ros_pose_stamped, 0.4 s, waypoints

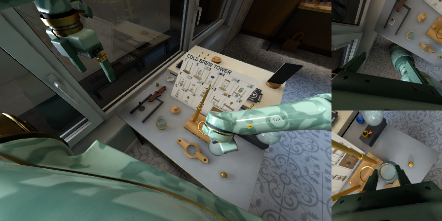R 367 -148 175, 26 -43 -86, -86 -52 0, 47. L 327 351 398, 0 0 -100, 0 -100 0, 110. Base. Head 22 57. Camera 135 27 631, 51 21 -84, 38 -92 0
right_pose: {position: {x: 0.3674, y: -0.1481, z: 0.1754}, orientation: {x: 0.840, y: -0.475, z: 0.227, w: 0.129}}
right_gripper: {position: 0.0469}
left_pose: {position: {x: 0.3267, y: 0.3514, z: 0.3978}, orientation: {x: -1.000, y: -0.001, z: 0.000, w: 0.000}}
left_gripper: {position: 0.1100}
base: {forward: 0.0000, left: 0.0000, turn_left: 0.000}
head: {pan: 0.392, tilt: 0.988}

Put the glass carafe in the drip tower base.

right_pose: {position: {x: 0.4264, y: -0.0970, z: 0.1777}, orientation: {x: 0.926, y: -0.274, z: 0.248, w: 0.073}}
right_gripper: {position: 0.0367}
left_pose: {position: {x: 0.3266, y: 0.3512, z: 0.3978}, orientation: {x: -1.000, y: -0.001, z: 0.000, w: 0.000}}
